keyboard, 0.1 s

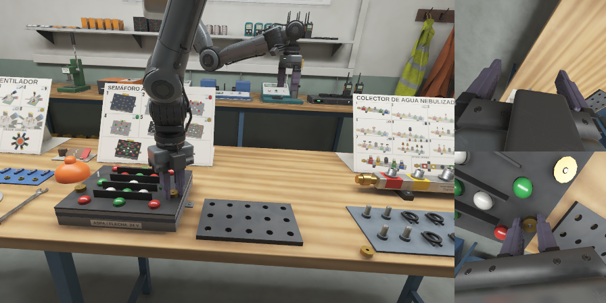R -122 330 531, 0 100 0, 80 0 60, 25. L 255 128 1056, 0 100 0, 31 0 -95, 94. Base. Camera 399, 2 38 93, 100 -4 0

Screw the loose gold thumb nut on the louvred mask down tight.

R> z15
